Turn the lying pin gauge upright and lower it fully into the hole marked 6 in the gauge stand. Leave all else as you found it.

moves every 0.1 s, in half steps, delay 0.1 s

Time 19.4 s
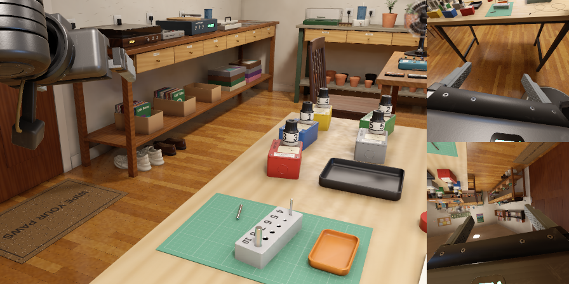C520 R457527390502538592401510498110e443542282 L341564452585550482463531412110e234497490

hold
R511504505
R529512514496500501460
R550526523489502503460
R564538531482506506460
R577552536476508506460
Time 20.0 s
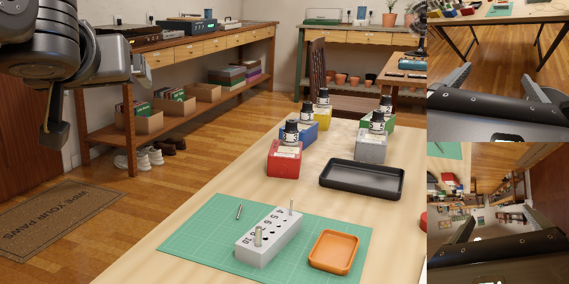C520 R466532394503545589400508499090e445533283 L342564452585550482463531412110e234497490

R583560538469510507460
R587570539467510508460
R587576539467512508471
R583582538467512508500e519420602
R581586537467512506500e521442617
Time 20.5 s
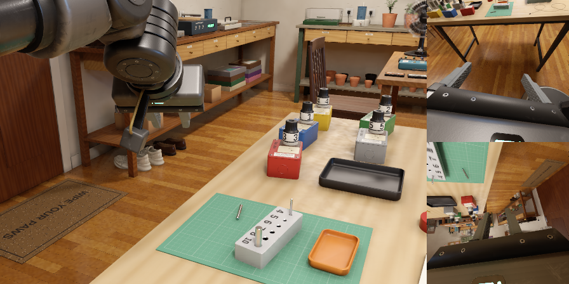C520 R490553405505571570400501507032e449505301 L341564452585550482463531412110e234497490

R577588536467512506500e520462629
R574590534466514506500
R564590533466514504500
R556588531468514502500
R543582524475512502500
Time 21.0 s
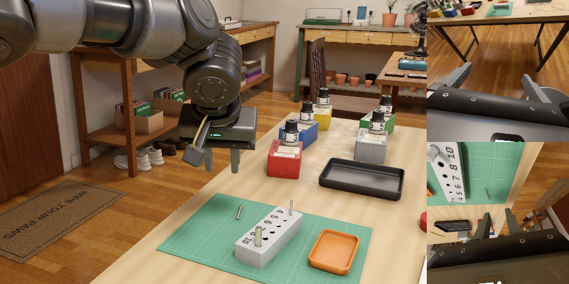C520 R506574413508587548401499517032e452500336 L341564452585550482463531412110e234497490

R530570518485508502500
R518550511494504500500
R509532506
R501514502
R500504502
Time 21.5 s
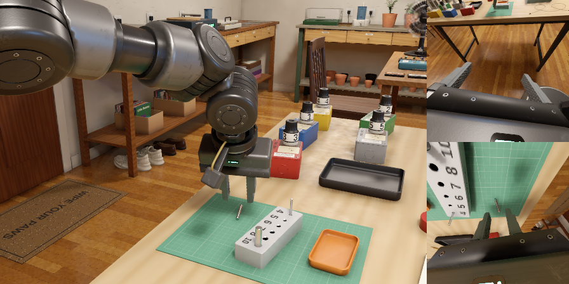C520 R510586416508591541402500520032e453507348 L342564452585550482463531412110e234497490

hold
R500500500
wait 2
R501508502
R501518502
R501526504
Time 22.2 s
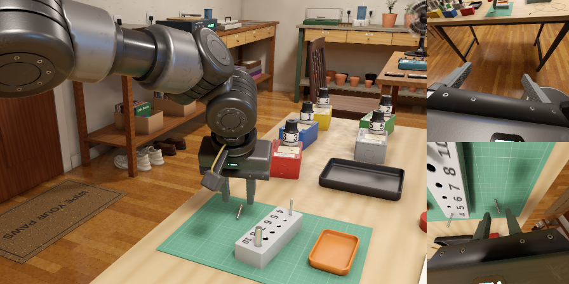C520 R510588416509591541402500520032e453508348 L341564452585550482463531412110e234497490

R503530505
R501528504
R501522504e500506508
R500514502e498498508
R500508500
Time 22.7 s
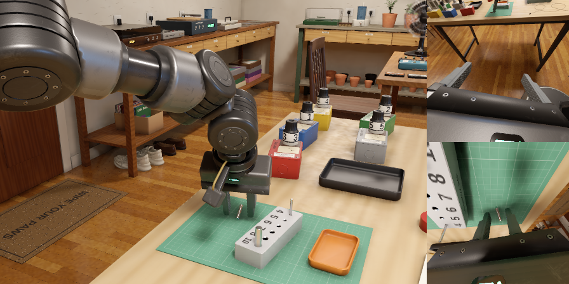C520 R511594417509591541402500520032e453511351 L341564452585550482463531412110e234497490

hold
hold
R500502498500500500468
hold
hold
R500502500
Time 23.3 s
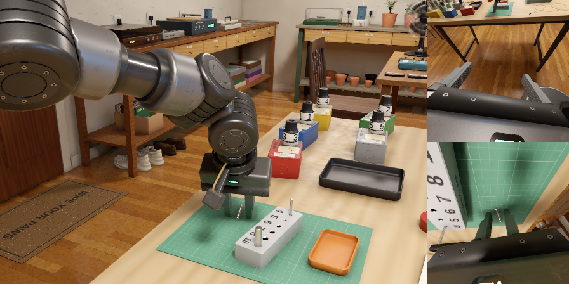C520 R511594417508591542402500520006e453511350 L341564452585550482463531412110e234497490

hold
hold
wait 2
R500492500
R500478500500504500500
R503462497501520504500
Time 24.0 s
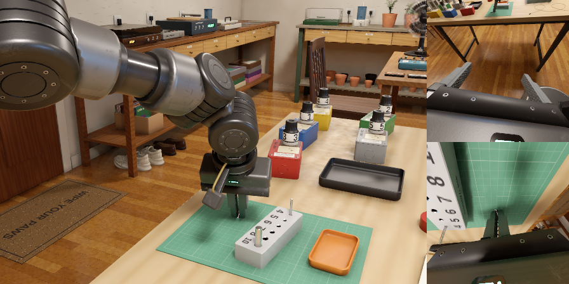C520 R511592417509591541402500521004e453510350 L342564452585550482463531412110e234497490

R504452493504538507500
R506454491509562513500
R509462490514580516500
R509470488520588518500
R510474486523588516500
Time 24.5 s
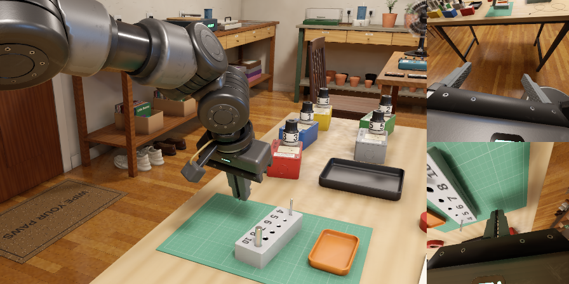C520 R513582415523588542431485570004e453505342 L341564452585550482463531412110e234497490

R510478486527588517500
R510478486530586518500
R510482484533586517500e500496467
R513484483537586518500e498492475
R513486483541584517500e501500473
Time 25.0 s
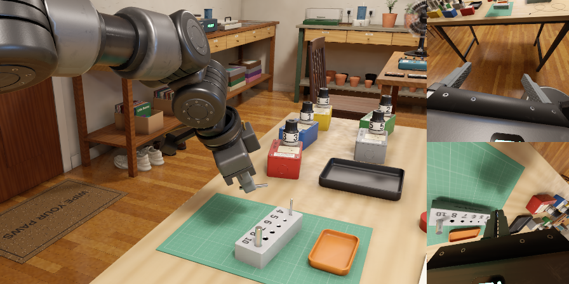C520 R515577411540582540495458591004e454504332 L342564452585550482463531412110e234497490

R513490483543582517500
R513490483547580516500
R513492483550578515500e502508478
R513494481554576514500e500500484
R513494483556574514500e500502485
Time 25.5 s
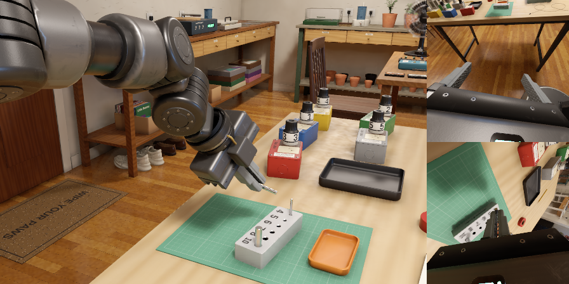C520 R519574406559572537561430538004e454506326 L342564452585550482463531412110e234497490

R511496482559572513500e500504485
R511500482563570512500e502510486
R512502485565568511500e502508492
R512502485569566512500e501508494
R510502486572564510500e502506500
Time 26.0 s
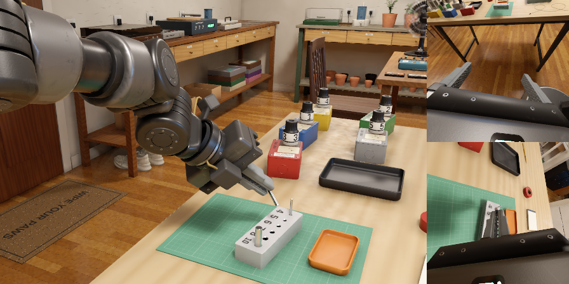C520 R522574402573560533569437464004e454508323 L341564452585550482463531412110e234497490

R510504486572560508500e501506502
R509504488570554508500e501508502
R507506487568548507500e502506507
R507508487557538504500e503510505
R506508491545530501500
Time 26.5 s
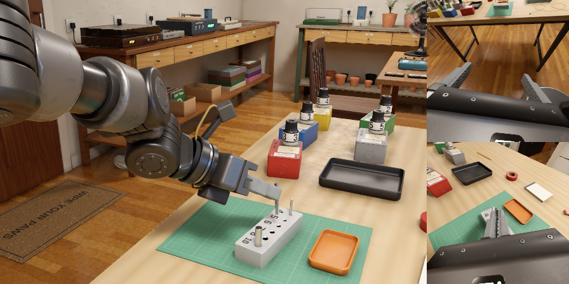C520 R524575399584547528539483410004e455510324 L341564452585550482463531412110e234497490

R504512493529518501500
R503512495
R503506497504502501500
R500502498
hold
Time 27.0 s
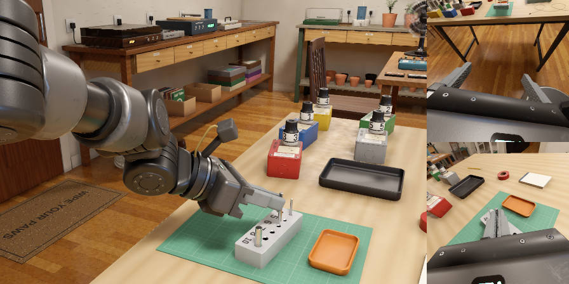C520 R526578397587543526529500404005e455513324 L341564452585550482463531412110e234497489

hold
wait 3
R498502500
R498504500
R499508498
R498508500
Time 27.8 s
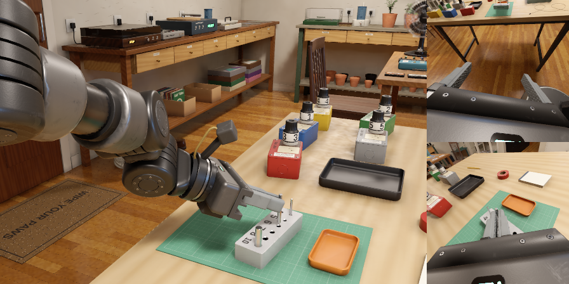C520 R525579397586543526529500404005e456513324 L341564452585550482463531412110e234497490

R498508500
R500506500
R500504500
R500504500
R500506500
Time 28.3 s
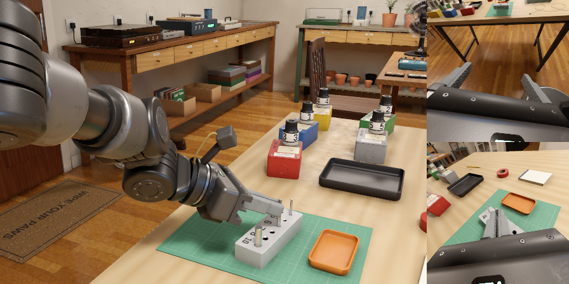C520 R525580397587543526529500404005e456514324 L341564452585550482463531412110e234497490

R500508500
R500508500
R500510500
R500512500
R500512500
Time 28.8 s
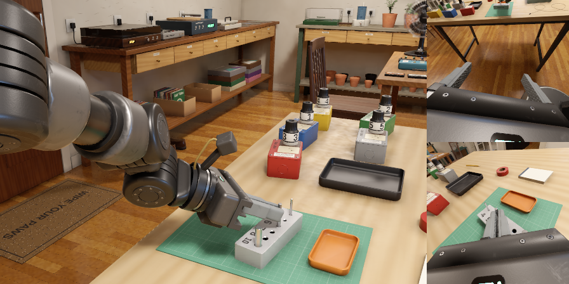C520 R525583397586543526529500404005e456515325 L341564452585550482463531412110e234497490

R500508500
R500506500
R498506500
R500508500
R500506500
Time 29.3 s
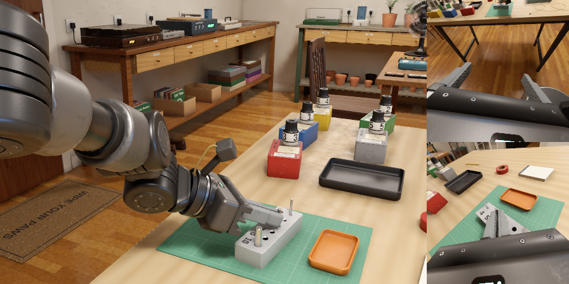C520 R525585397587543526529500404005e456516326 L341564452585550482463531412110e234497490

hold
R500504500500500500500
hold
hold
R500504500500500502514
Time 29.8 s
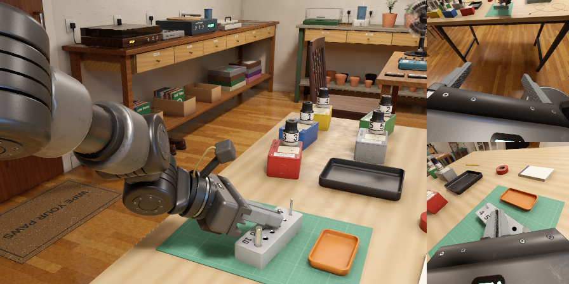C520 R525585397587542526529500404005e456516326 L341564452585550482463531412110e234497490

hold
hold
hold
R498496500
R494486499
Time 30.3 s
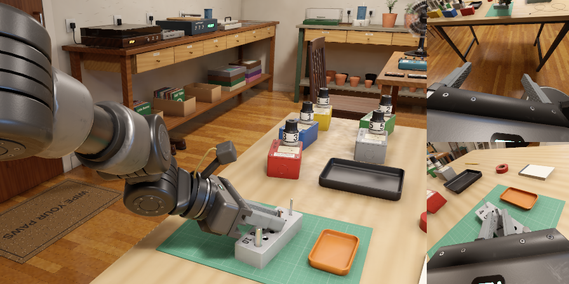C520 R525585397587543526529500404019e456516326 L341564452585550482463531412110e234497490

R490474498
R483460496
R473452491
R460446488
R452444486
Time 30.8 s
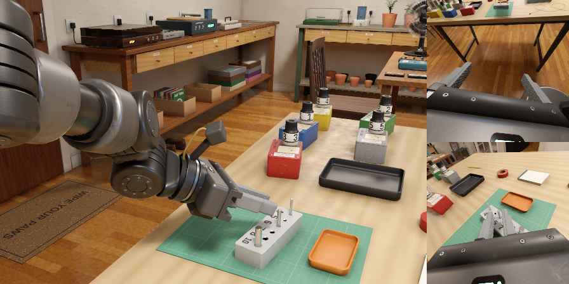C520 R519575395587543526529500404019e455512320 L341564452585550482463531412110e234497490

R452448486
R458456487
R468464490
R477474492
R488486497
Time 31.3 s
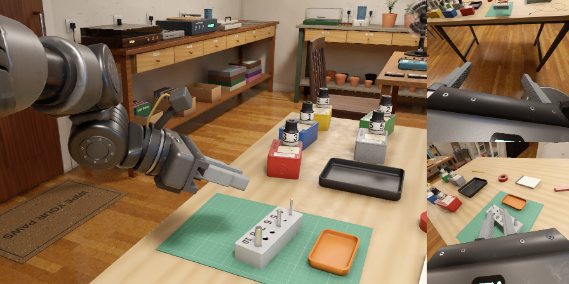C520 R509564392587543526529500404019e453507315 L341564452585550482463531412110e234497490

R496496499
hold
hold
hold
hold
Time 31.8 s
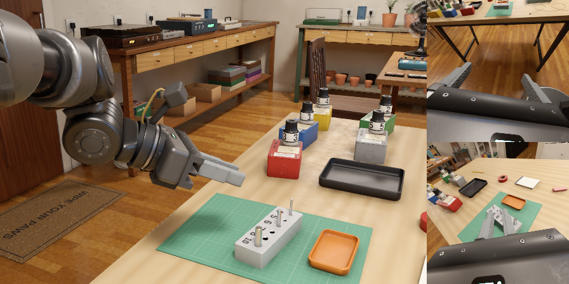C520 R509564392587543526529500404019e453507316 L341564452585550482463531412110e234497490

hold
hold
hold
hold
hold
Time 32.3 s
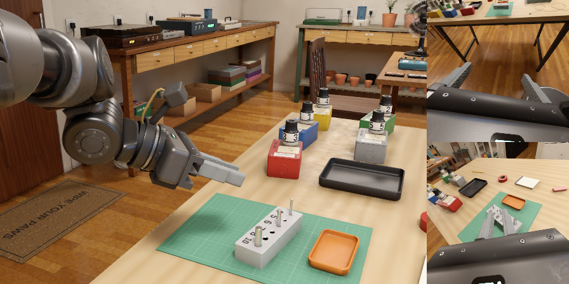C520 R509564392587543526529500404019e453507316 L341564452585550482463531412110e234497490

done
